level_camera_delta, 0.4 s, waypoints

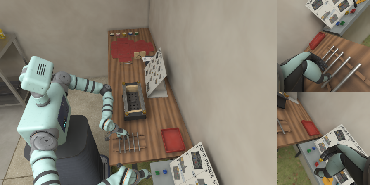R 18 977 317, 0 100 0, 91 0 41, 33, tips 13 17 105, 20 62 105, 5 62 106. L -111 1100 620, -1 100 1, -99 -1 -11, 17, tips 12 -25 104, 18 -54 105, 4 -54 105. Base. Camera 2026, 0 72 70, 100 0 0

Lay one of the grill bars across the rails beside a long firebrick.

R500500500500500500499t500500500i500501500m500499499 L504525494499498499501t500501500i500500500m500500500 B500500500
